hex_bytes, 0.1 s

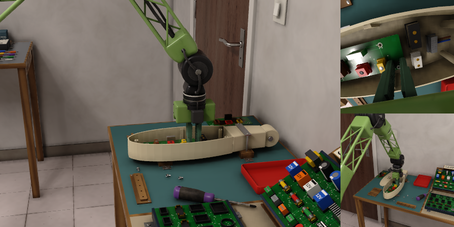R 69 576 1227, 0 100 0, 98 0 20, 13. Base. Camera 1414, 0 36 93, 100 0 0

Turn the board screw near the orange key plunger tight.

7978027FE800800800E30800800800
